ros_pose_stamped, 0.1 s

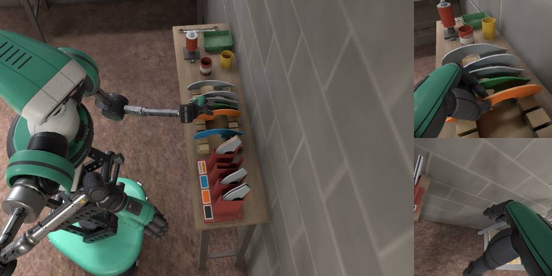R 368 -332 1249, 0 0 -100, 98 -21 0, 96, tips 15 -12 123, 21 106 124, 4 106 125, -13 107 122, -28 104 102. L 540 304 898, 53 11 -84, 18 -98 -1, 0, tips 15 -39 124, 16 -55 126, 6 -43 74, -10 -41 66, -22 -39 59. Base. Camera 524 -739 2384, 0 52 -85, 100 5 4
right_pose: {position: {x: 0.3681, y: -0.3316, z: 1.2485}, orientation: {x: 0.777, y: 0.629, z: 0.001, w: 0.001}}
right_gripper: {position: 0.0960}
right_thumb: {thumb_x: 0.0150, thumb_y: -0.0120, thumb_z: 0.1231}
right_index: {index_x: 0.0211, index_y: 0.1056, index_z: 0.1242}
right_middle: {middle_x: 0.0039, middle_y: 0.1063, middle_z: 0.1253}
right_ring: {ring_x: -0.0125, ring_y: 0.1067, ring_z: 0.1216}
right_little: {little_x: -0.0282, little_y: 0.1044, little_z: 0.1022}
left_pose: {position: {x: 0.5401, y: 0.3044, z: 0.8975}, orientation: {x: -0.956, y: -0.086, z: -0.280, w: 0.030}}
left_gripper: {position: 0.0000}
left_thumb: {thumb_x: 0.0151, thumb_y: -0.0387, thumb_z: 0.1244}
left_index: {index_x: 0.0162, index_y: -0.0550, index_z: 0.1256}
left_middle: {middle_x: 0.0062, middle_y: -0.0433, middle_z: 0.0739}
left_ring: {ring_x: -0.0102, ring_y: -0.0405, ring_z: 0.0658}
left_little: {little_x: -0.0216, little_y: -0.0389, little_z: 0.0590}
base: {forward: 0.0000, left: 0.0000, turn_left: 0.000}

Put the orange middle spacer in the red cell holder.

right_pose: {position: {x: 0.3681, y: -0.3315, z: 1.2486}, orientation: {x: 0.777, y: 0.629, z: 0.001, w: 0.001}}
left_pose: {position: {x: 0.5402, y: 0.3043, z: 0.8992}, orientation: {x: -0.956, y: -0.086, z: -0.280, w: 0.030}}
left_gripper: {position: 0.0003}
left_thumb: {thumb_x: 0.0161, thumb_y: -0.0485, thumb_z: 0.1209}
left_index: {index_x: 0.0182, index_y: -0.0460, index_z: 0.1216}
left_middle: {middle_x: 0.0062, middle_y: -0.0433, middle_z: 0.0710}
left_ring: {ring_x: -0.0102, ring_y: -0.0405, ring_z: 0.0632}
left_little: {little_x: -0.0207, little_y: -0.0397, little_z: 0.0562}
